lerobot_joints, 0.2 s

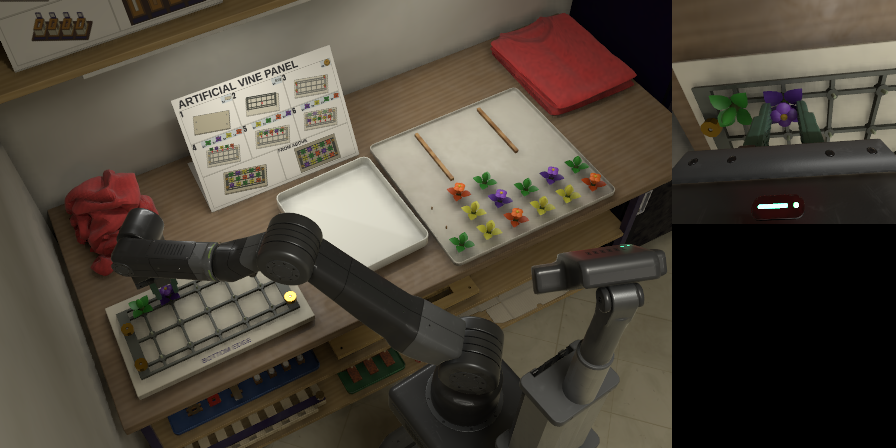R joints -43 59 42 0 79 50, 606 428 72, 0 0 -100, -11 -99 0, 29. Torso joints 411. Base. Camera -438 561 1520, 53 -30 -79, -55 -84 -5
{"j1.pos": -43.5, "j2.pos": 59.2, "j3.pos": 41.8, "j4.pos": -0.2, "j5.pos": 78.9, "j6.pos": 49.9, "grip.pos": 26, "t1.pos": 411.3, "forward.pos": 0.0, "left.pos": 0.0, "turn_left.pos": 0.0}

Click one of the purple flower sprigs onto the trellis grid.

{"j1.pos": -43.4, "j2.pos": 59.5, "j3.pos": 42.3, "j4.pos": -0.1, "j5.pos": 78.1, "j6.pos": 49.8, "grip.pos": 18, "t1.pos": 411.3, "forward.pos": 0.0, "left.pos": 0.0, "turn_left.pos": 0.0}
